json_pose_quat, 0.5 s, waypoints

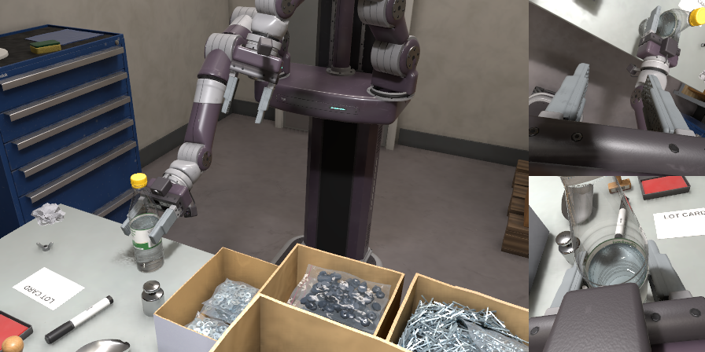R 759 -124 95, 94 3 -35, 3 -100 0, 61. L 573 14 316, 39 -13 -91, 26 -93 24, 60. Camera 1391 489 670, -78 -41 -47, -46 89 0
{"right": {"position": [0.759, -0.124, 0.095], "rotation": [0.007, -0.822, -0.013, -0.569], "gripper": 0.061}, "left": {"position": [0.573, 0.014, 0.316], "rotation": [0.096, 0.966, 0.153, 0.186], "gripper": 0.060}}

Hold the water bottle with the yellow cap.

{"right": {"position": [0.734, -0.114, 0.105], "rotation": [-0.013, -0.790, -0.028, -0.612], "gripper": 0.056}, "left": {"position": [0.586, -0.018, 0.299], "rotation": [0.095, 0.971, 0.130, 0.177]}}
